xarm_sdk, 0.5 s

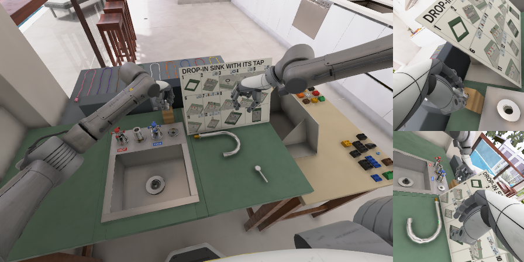R 578 -298 1043, 0 -1 -100, 65 76 0, 28, tips 15 29 134, 25 72 135, 7 73 136, -11 43 71. L 754 -7 958, 1 -1 -100, -71 71 -1, 21, tips 15 -30 134, 26 -67 135, 6 -69 135, -11 -45 62. Base. Head -12 50. Camera 132 -18 1496, 63 -13 -77, -21 -98 0
right.set_servo_cartesian([578.0, -298.5, 1042.7, -179.9, 0.4, 139.8])
right.set_gripper_position(226)
right.move_thumb(15.0, 28.8, 134.2)
right.move_index(25.3, 72.2, 135.1)
right.move_middle(6.6, 72.9, 135.8)
right.move_ring(-10.8, 43.4, 71.2)
left.set_servo_cartesian([754.5, -6.8, 957.8, -179.5, 0.0, -135.0])
left.set_gripper_position(176)
left.move_thumb(15.2, -30.2, 133.8)
left.move_index(26.1, -67.3, 135.3)
left.move_middle(6.4, -68.5, 134.9)
left.move_ring(-10.8, -44.6, 61.8)
base.move(0.0, 0.0, 0.0)
head.move(-12.0, 50.0)

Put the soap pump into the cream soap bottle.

right.set_servo_cartesian([577.7, -298.4, 1043.0, -179.9, 0.5, 139.8])
right.move_thumb(14.9, 28.4, 134.1)
right.move_index(25.2, 72.1, 135.1)
right.move_middle(6.6, 72.1, 135.7)
right.move_ring(-10.8, 43.7, 70.5)
left.set_servo_cartesian([723.9, -9.9, 1032.7, -179.9, -0.2, -149.9])
left.set_gripper_position(54)
left.move_thumb(16.2, -44.2, 130.8)
left.move_index(24.7, -60.1, 133.2)
left.move_middle(6.2, -62.5, 132.4)
left.move_ring(-10.8, -46.8, 60.4)
base.move(0.1, 0.0, 0.0)
head.move(-12.2, 49.8)
